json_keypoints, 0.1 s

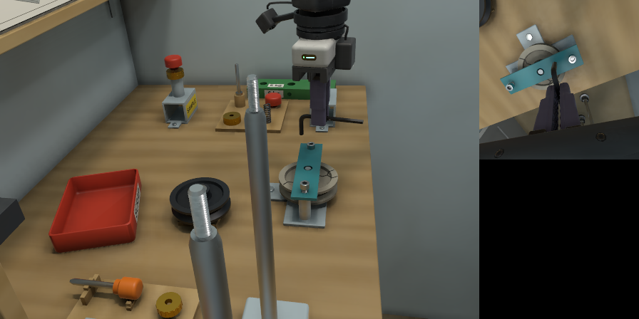R 730 85 126, -1 1 -100, 23 -97 -1, 5. Base. Camera 458 613 421, 54 -66 -52, -80 -59 -8
{"arm": {"points": [731.4, 83.7, 246.2, 727.0, 96.8, 126.4, 732.6, 72.6, 126.1]}, "base": [0.0, 0.0, 0.000]}

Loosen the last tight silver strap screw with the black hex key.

{"arm": {"points": [727.1, 51.9, 241.3, 723.0, 62.3, 121.4, 730.5, 43.8, 121.2]}, "base": [0.2, 0.0, 0.000]}
